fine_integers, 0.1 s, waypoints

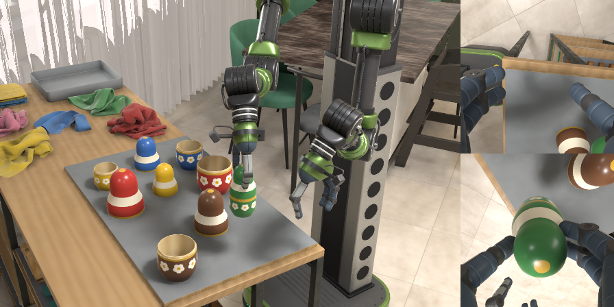R 556 308 247, 1 -3 -100, -41 -91 3, 40, tips 0 -28 144, 12 30 146, -12 30 146. L 427 423 176, 0 0 -100, 100 0 0, 65, tips 0 42 145, 12 -41 147, -12 -41 147. Base. Camera 1256 1343 977, -48 -74 -47, -84 54 0
55648,30782,24720,30403,-6504,240,4045,0,-2765,14360,1152,2980,14650,-1151,3001,14629,42707,42256,17621,22210,22178,-24,6536,0,4180,14534,1151,-4066,14662,-1152,-4065,14680,0,0,0

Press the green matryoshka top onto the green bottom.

55599,30723,25685,30388,-6500,218,2652,0,-523,13644,1151,837,14066,-1152,847,14061,42637,42189,17683,22334,22055,-18,6492,0,4188,14534,1152,-4103,14665,-1152,-4102,14682,7,-10,1
